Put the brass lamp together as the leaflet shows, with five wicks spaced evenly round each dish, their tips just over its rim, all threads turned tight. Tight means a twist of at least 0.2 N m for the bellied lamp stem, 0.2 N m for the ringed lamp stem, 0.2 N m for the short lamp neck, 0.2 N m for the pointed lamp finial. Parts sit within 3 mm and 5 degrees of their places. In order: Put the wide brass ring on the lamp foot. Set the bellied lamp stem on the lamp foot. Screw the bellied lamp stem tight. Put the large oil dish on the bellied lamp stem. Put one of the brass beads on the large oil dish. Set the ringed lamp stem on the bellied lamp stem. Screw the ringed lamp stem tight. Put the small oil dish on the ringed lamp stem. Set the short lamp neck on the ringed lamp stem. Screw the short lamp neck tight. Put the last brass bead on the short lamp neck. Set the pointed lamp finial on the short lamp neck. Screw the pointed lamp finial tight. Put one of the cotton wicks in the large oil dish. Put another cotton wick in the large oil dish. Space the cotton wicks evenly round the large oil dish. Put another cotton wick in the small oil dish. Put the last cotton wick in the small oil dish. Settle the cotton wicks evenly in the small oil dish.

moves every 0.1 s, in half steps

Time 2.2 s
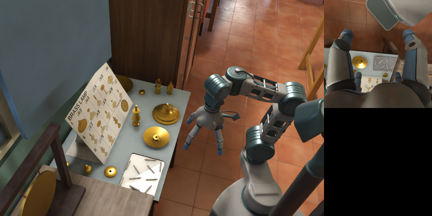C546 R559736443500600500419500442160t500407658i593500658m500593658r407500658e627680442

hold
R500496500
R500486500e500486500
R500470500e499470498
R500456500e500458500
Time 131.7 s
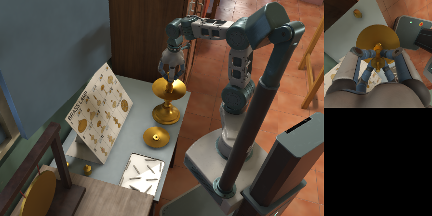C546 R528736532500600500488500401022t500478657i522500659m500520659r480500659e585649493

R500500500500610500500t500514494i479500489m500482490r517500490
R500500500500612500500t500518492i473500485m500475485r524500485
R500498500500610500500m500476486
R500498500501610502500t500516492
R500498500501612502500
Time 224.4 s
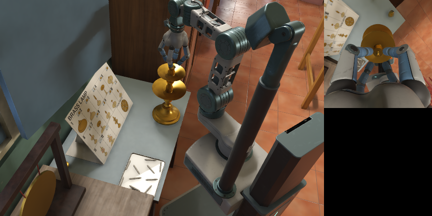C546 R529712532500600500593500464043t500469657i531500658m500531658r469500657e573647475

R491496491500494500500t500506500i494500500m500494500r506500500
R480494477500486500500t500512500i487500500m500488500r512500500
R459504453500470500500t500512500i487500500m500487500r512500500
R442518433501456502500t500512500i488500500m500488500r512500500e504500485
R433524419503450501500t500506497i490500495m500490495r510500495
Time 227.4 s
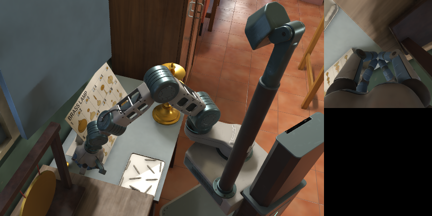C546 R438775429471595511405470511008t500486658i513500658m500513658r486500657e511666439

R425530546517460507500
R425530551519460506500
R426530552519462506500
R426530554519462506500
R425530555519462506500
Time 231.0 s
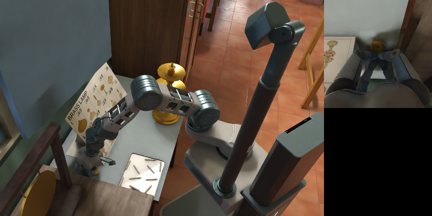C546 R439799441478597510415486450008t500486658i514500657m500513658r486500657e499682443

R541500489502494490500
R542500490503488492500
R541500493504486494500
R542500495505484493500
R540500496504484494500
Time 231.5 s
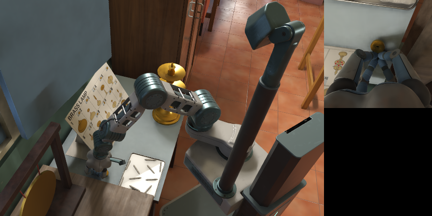C546 R450799438483598512421493440008t500486658i514500657m500513658r486500657e503678442

R539500498502484495500
R536500500502486495500
R521500498503490496500
hold
R500500500
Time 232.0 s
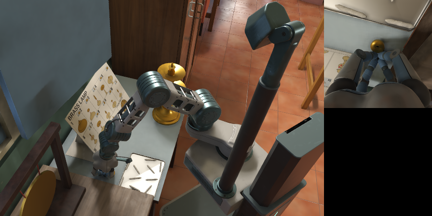C546 R456799438485598512426496433008t500486658i514500657m500513658r486500657e505675441

hold
hold
R498488501t500488500i512500500m500512500r488500500
R498476501t500481500i519500500m500520500r481500500
R501472502497502499500r483500500
R503478501496504497500
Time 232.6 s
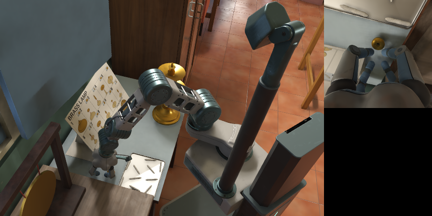C546 R456795438485598511426496433040t500470658i529500658m500529658r471500657e507673443

R505486502496506496500
R510492502496508496500
R513496503495510494500
R516500501492510493500
R514502502492512493500
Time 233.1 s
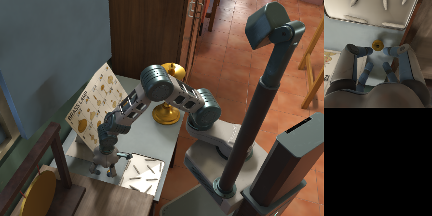C546 R458793439490599507421497439047t500467658i533500658m500533658r467500657e508671445

R516500501494512492500
R515500499494510492500
R515500499492510493500
R515502504494512492500
R514502502494510492500
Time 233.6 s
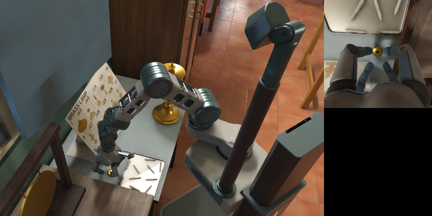C546 R463793439498600502414499448047t500467658i533500658m500533658r467500657e507671448

R508500498
hold
hold
hold
hold
R500516500
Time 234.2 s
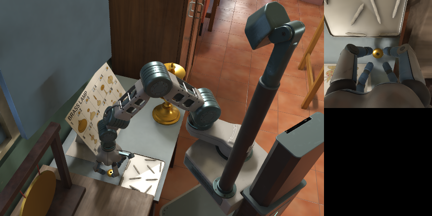C546 R464793439500600500413500450047t500467658i533500658m500533658r467500657e507671449

R500530500500502500500
R500534500
R502528499
R502516499
hold
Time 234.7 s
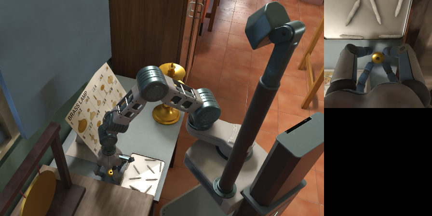C546 R464800438500600500413500451046t500467658i533500657m500533657r467500657e504675448

R500504500
hold
Rt500499500i501500500
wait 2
Rt500505500i496500500m500495500r505500500
hold
Rt500505500i495500500m500495500r505500500
Rt500505500i495500500m500495500r505500500
Rt500505500i495500500m500495500r505500500
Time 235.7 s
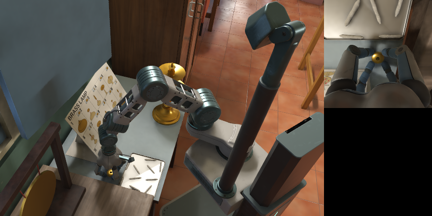C546 R464800438500600500413500451035t500473658i527500657m500527657r473500657e504675448

Rt500505500i495500500m500495500r505500500
Rt500501500i495500500m500495500r501500500
Rt500503498i496500498m500495498r505500498
Rt500506497i491500496m500491496r510500496
Rt500509496i488500494m500487494r514500494
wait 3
R503500501
R503496501
R501492502
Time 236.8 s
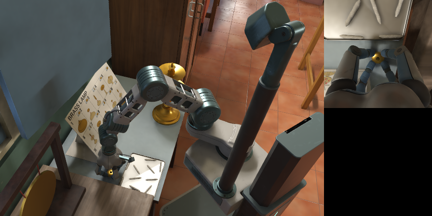C546 R464799439500600500413500451030t500475657i524500657m500524657r476500657e504675448

R502482504
R504470509500498500500
R515454522500496500500
R526438539500494500500
R532424551499494498500
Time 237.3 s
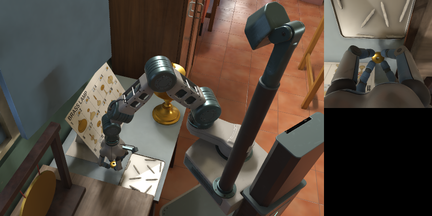C546 R468788445499600500415500448030t500475657i524500657m500524657r476500657e511667453

R534418555499492498500
R536416556500492500500
R537414557500492500500
R538414559501492497500
R537414557501492497500
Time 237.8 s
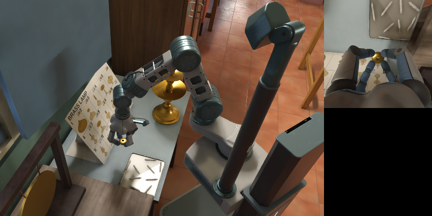C546 R478765460500600500419500442030t500475657i524500657m500524657r476500657e531654464

R537414557499492498500
R538416559499490498500
R539418561501490497500
R541420560502490499500
R544422563500490500500
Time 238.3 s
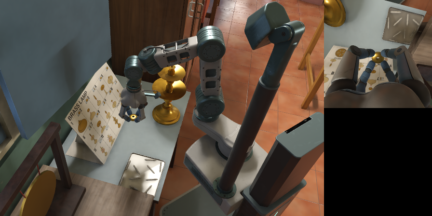C546 R488743476499600500424499435030t500475657i524500657m500524657r476500657e553648473

R548424566499488498500
R548426566501488497500
R550428565501488497500
R552432568499486498500
R553438572500486500500
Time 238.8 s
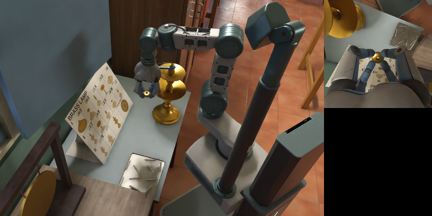C546 R502724494499600499433499426030t500475657i524500657m500524657r476500657e570647477

R555444575502486499500
R556452577502486499500
R556460582499486498500
R558466585499488498500
R560472584502488499500
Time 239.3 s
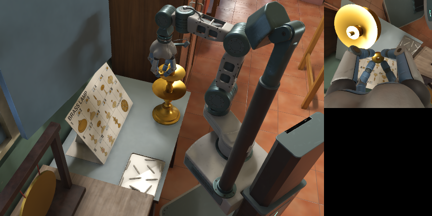C546 R517712515500600499442499418030t500475657i524500657m500524657r476500657e580647480

R559476583502486499500
R553478576500488500500
R543484564500490500500
R528494544
R516506523502496499500
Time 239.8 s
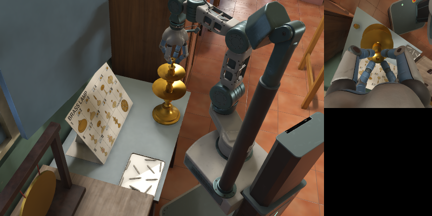C546 R528709532500600499450499413030t500475657i524500657m500524657r476500657e583647485

R507512510
hold
hold
hold
hold
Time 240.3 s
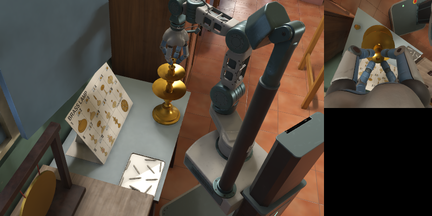C546 R529710533500600500451500413030t500475657i524500657m500524657r476500657e583647485

hold
R500502500
R497504499
R497508499
R497510499
R500510500
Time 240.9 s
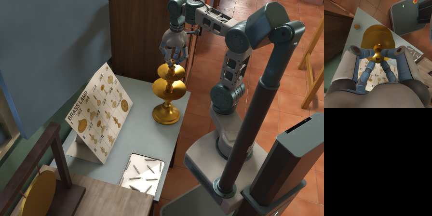C546 R528712532500600500451500413030t500475657i524500657m500524657r476500657e583647485

R500508500
R500508500
R500510500
R500510500
R500510500
